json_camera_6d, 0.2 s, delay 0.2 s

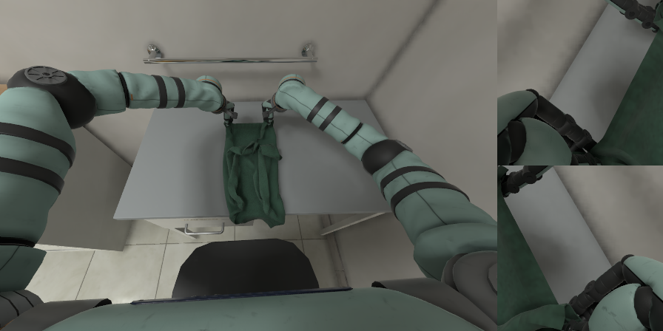R 74 -176 659, 2 56 83, -39 -76 53, 0, tips 11 29 105, 18 42 105, 2 41 107. L -77 -171 653, -3 56 83, -30 79 -54, 1, tips 12 -29 105, 18 -42 105, 4 -42 107. Base. Head -3 52. Camera 733, 1 -51 -86
{"right": {"position": [0.074, -0.176, 0.659], "rotation": [-0.922, 0.330, -0.202, -0.386, -0.758, 0.525], "gripper": 0.000, "thumb": [0.011, 0.029, 0.105], "index": [0.018, 0.042, 0.105], "middle": [0.002, 0.041, 0.107]}, "left": {"position": [-0.077, -0.171, 0.653], "rotation": [0.954, 0.264, -0.143, -0.299, 0.786, -0.541], "gripper": 0.001, "thumb": [0.012, -0.029, 0.105], "index": [0.018, -0.042, 0.105], "middle": [0.004, -0.042, 0.107]}, "base": [0.000, 0.000, 0.000], "head": [-0.052, 0.900]}

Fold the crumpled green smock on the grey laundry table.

{"right": {"position": [0.073, -0.170, 0.693], "rotation": [-0.922, 0.330, -0.203, -0.386, -0.729, 0.565], "gripper": 0.000, "thumb": [0.016, 0.059, 0.091], "index": [0.015, 0.022, 0.094], "middle": [0.005, 0.029, 0.100]}, "left": {"position": [-0.078, -0.165, 0.687], "rotation": [0.953, 0.266, -0.142, -0.298, 0.756, -0.583], "gripper": 0.000, "thumb": [0.016, -0.061, 0.090], "index": [0.015, -0.024, 0.096], "middle": [0.004, -0.029, 0.099]}, "base": [0.000, 0.000, 0.000], "head": [-0.052, 0.900]}
